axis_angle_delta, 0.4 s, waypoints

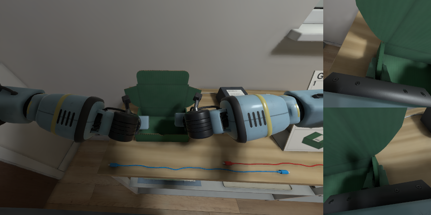R 548 -92 31, 67 1 -74, 2 -100 0, 12. L 529 117 24, 65 1 -76, 3 -100 1, 9. Base. Camera 220 3 454, 67 3 -74, 4 -100 0

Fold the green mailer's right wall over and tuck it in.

right position: 0.1 0.1 -2.0; rotation: -0.85 0.10 -0.51 0.8; gripper: 0.7
left position: 0.1 0.0 -0.6; rotation: -0.07 -0.96 -0.27 1.1; gripper: 0.7
base: 0.0 0.0 0.0
